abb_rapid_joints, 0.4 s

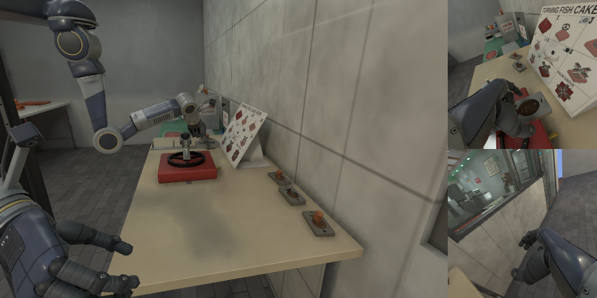R joints -8 15 -3 87 4 -40 64, 618 -67 200, 46 68 -58, 82 -57 -1, 51, tips 15 14 124, 24 79 125, 6 80 125, -10 41 66, -21 39 60. L joints 40 12 17 95 -35 -78 80, 259 615 140, 26 24 -93, 67 -74 0, 48, tips 15 -4 124, 15 -89 125, 7 -43 73, -10 -41 63, -22 -40 56. Torso joints 700. Base. Camera 850 -192 443, -50 81 -33, 85 53 0
T_ROB_R: MoveAbsJ [-7.9,15.1,-2.7,87.1,3.8,-39.9,64.1], vmax, fine, tool0;
T_ROB_R: g_MoveTo 50.6;
T_ROB_R: Set_thumb [14.9,13.8,124.5];
T_ROB_R: Set_index [23.8,79.3,125.4];
T_ROB_R: Set_middle [6.2,79.5,125.4];
T_ROB_R: Set_ring [-9.8,40.5,66.2];
T_ROB_R: Set_little [-21.0,39.4,59.7];
T_ROB_L: MoveAbsJ [39.6,11.8,17.0,95.4,-34.7,-78.3,80.4], vmax, fine, tool0;
T_ROB_L: g_MoveTo 47.7;
T_ROB_L: Set_thumb [14.9,-3.5,124.5];
T_ROB_L: Set_index [14.9,-89.0,125.5];
T_ROB_L: Set_middle [6.7,-43.4,72.6];
T_ROB_L: Set_ring [-9.9,-41.1,63.1];
T_ROB_L: Set_little [-22.0,-40.2,55.6];
Set_torso [700.1];
Set_base [0.0,0.0,0.0];

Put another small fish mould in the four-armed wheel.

T_ROB_R: g_MoveTo 50.4;
T_ROB_R: Set_thumb [15.0,13.4,124.7];
T_ROB_R: Set_index [23.8,79.1,125.4];
T_ROB_R: Set_middle [6.2,79.1,125.5];
T_ROB_R: Set_ring [-9.8,40.5,66.3];
T_ROB_R: Set_little [-20.7,39.5,59.8];
T_ROB_L: MoveAbsJ [40.4,15.0,16.4,100.3,-29.9,-81.2,66.6], vmax, fine, tool0;
T_ROB_L: g_MoveTo 47.3;
T_ROB_L: Set_thumb [14.8,-3.6,124.5];
T_ROB_L: Set_index [14.8,-89.2,125.4];
T_ROB_L: Set_middle [6.7,-43.4,74.6];
T_ROB_L: Set_ring [-9.9,-41.0,66.0];
T_ROB_L: Set_little [-20.8,-38.9,59.7];
Set_base [0.1,-0.1,0.0];
